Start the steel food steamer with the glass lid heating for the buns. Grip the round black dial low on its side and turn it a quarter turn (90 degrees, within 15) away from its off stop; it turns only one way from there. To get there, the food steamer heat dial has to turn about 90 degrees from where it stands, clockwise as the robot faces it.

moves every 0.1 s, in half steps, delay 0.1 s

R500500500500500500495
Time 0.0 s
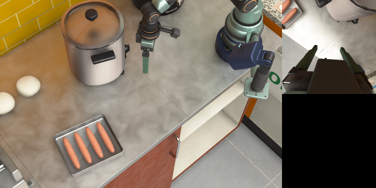C559 R503826482501600500521499598080

R497506508499498503500
R494514520496492506490
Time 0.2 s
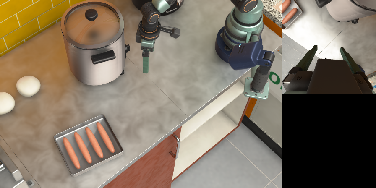C559 R503826482501600500521500598079

R491524537496486511500
R486534552494482516495
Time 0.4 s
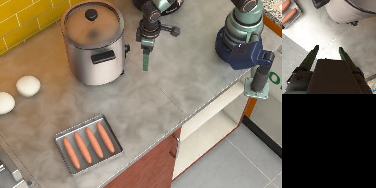C559 R502828485498600499517502599070

R481542564496478520500
R479544571497476523495
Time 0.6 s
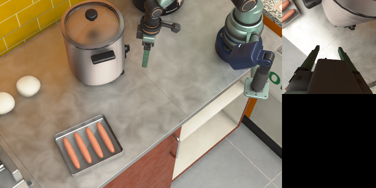C559 R501832491491600496509505599065

R478548578501476526500
R476548579503476527500
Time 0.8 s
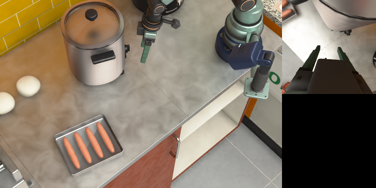C559 R499837498482598494500506600060

R476548577507476525500
R473546571509478525500
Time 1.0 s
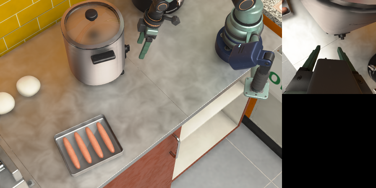C559 R496842506473596494490504599060

R473540563510482522500
R477532550510484517500
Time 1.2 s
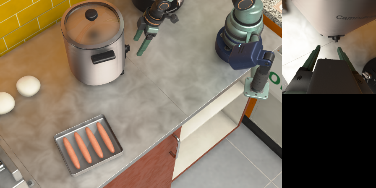C559 R493848513465594495482499598060

R483524534508488512500
R488516523505494506500
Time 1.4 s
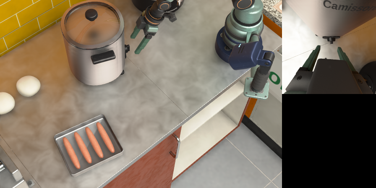C559 R491851518460592496476494597060

R493508514502498504500
R496502506501498502500
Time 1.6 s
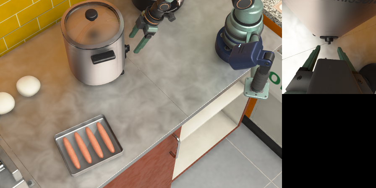C559 R490852520459591496475492597060

hold
R500498500500500500500
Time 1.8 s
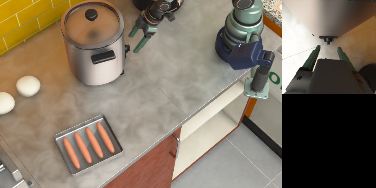C559 R490852520458591496474492596060

hold
R500500500
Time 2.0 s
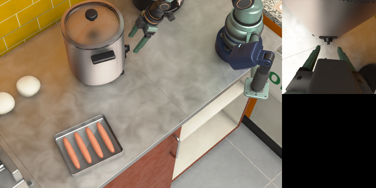C559 R490852520458591496474492596060

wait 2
R497506497500500500494
R491512495500500500487
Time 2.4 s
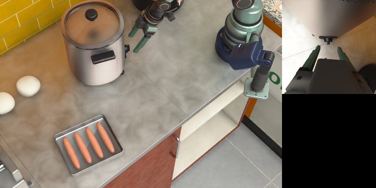C559 R490852520458591496474492596060

R489516494
R489518496500498500480
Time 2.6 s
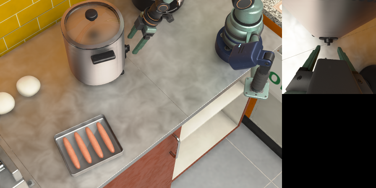C559 R489854519458591496474492596060

R489514496
R492512497500500500474
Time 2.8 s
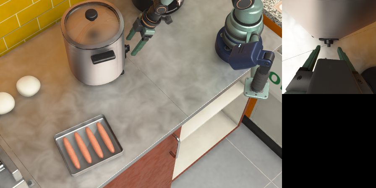C559 R488856519458591496474492596060

R495508498
R497504499500500500466
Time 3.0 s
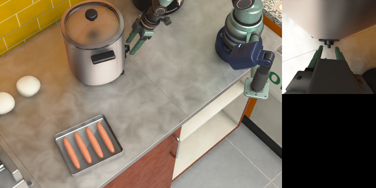C559 R487857519458591496474492596034

R497502499
hold
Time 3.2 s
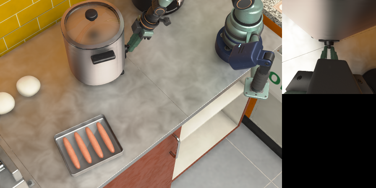C559 R487857519458591496474492596010

hold
R498502501499500503497
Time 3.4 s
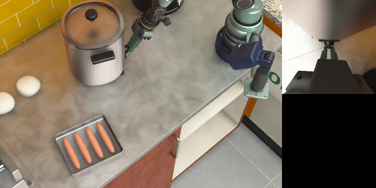C559 R487857518458591496474492596011

R499502498498502510500
R499502498495506518500
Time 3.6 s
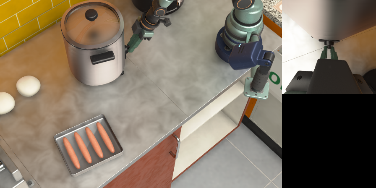C559 R487857518457590496474492596010

R500502496490510526500
R502502495485514535500
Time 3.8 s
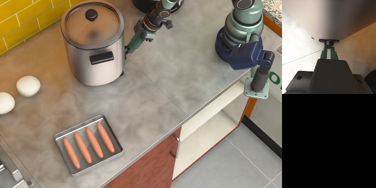C559 R487857517450586494477493597011

R501502493480518538500
R502502495473522538500
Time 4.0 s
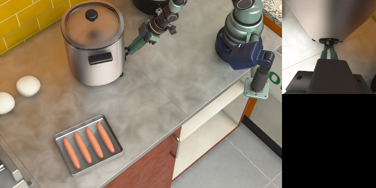C559 R487857515438578492483497599010

R499500494467524535500
R501500493463524530500
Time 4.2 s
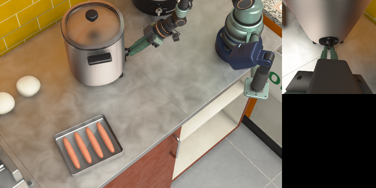C559 R487858514427567490491505599010

R500498491459524525500
R499498492457524522500
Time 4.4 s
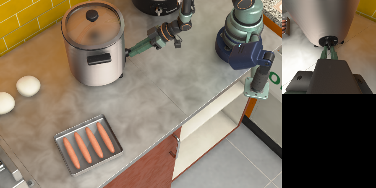C559 R487858513419558488498518598011

R499496494455522518500
R498496496452522515500
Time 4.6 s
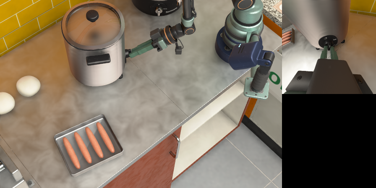C559 R487858512414549486504534594011

R497496497451522513500
R496496500452520511500
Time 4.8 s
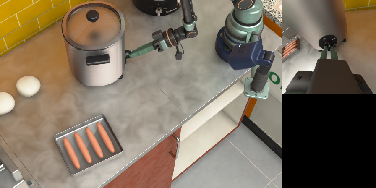C559 R487857511410542485509551586011

R496496502451518509500
R496494502450518507500
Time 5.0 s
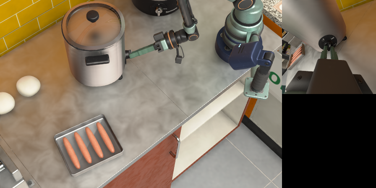C559 R487857510408535484512566574011

R496494502450516505500
R496496502450514505500
